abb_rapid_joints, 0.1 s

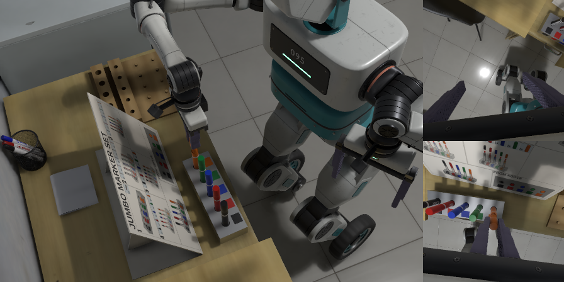R joints 99 28 -86 103 -81 96 -90, 421 -82 172, 0 0 -100, -24 -97 0, 17. L joints 160 78 -115 128 -51 115 -105, 249 330 306, 0 0 -100, 33 -94 0, 128. Torso joints 277. Base. Camera 820 625 1398, -30 -46 -84, -79 61 -6
T_ROB_R: MoveAbsJ [98.9,27.6,-86.2,103.1,-80.6,95.9,-89.7], vmax, fine, tool0;
T_ROB_R: g_MoveTo 16.9;
T_ROB_L: MoveAbsJ [160.2,78.4,-115.1,127.8,-50.6,115.2,-105.1], vmax, fine, tool0;
T_ROB_L: g_MoveTo 128.0;
Set_torso [277.2];
Set_base [0.0,0.0,0.0];

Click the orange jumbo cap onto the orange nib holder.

T_ROB_R: MoveAbsJ [97.8,27.7,-86.9,103.6,-81.8,94.9,-89.6], vmax, fine, tool0;
T_ROB_R: g_MoveTo 0.0;
Set_base [0.0,0.1,0.0];
